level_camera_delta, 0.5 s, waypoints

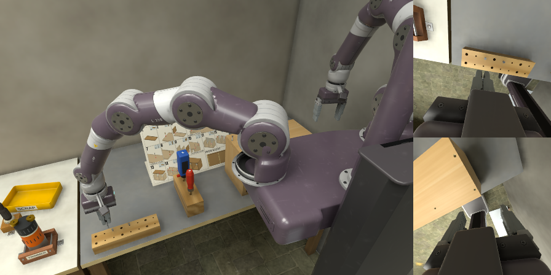R 478 536 905, 0 100 -1, 100 0 7, 80. L -356 728 564, -1 100 -1, 92 1 38, 6. Base. Camera 1659, -1 57 82, 100 2 0

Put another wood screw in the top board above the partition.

R501500500500500500500 L626398612500501499494 B500500500
